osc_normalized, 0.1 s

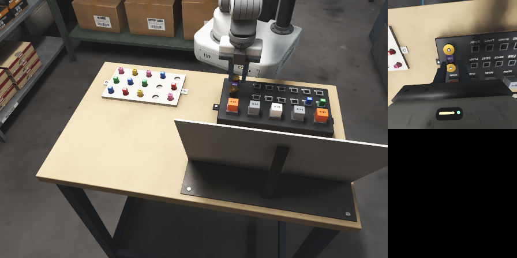R 356 167 105, 0 0 -100, -37 93 0, 27. Base. Camera 1002 433 679, -54 -36 -76, -53 85 -2

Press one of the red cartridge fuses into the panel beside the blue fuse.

[0.038, -0.144, -0.012, 0.000, 0.000, 0.000, 0.52, 0.000, 0.000, 0.000]
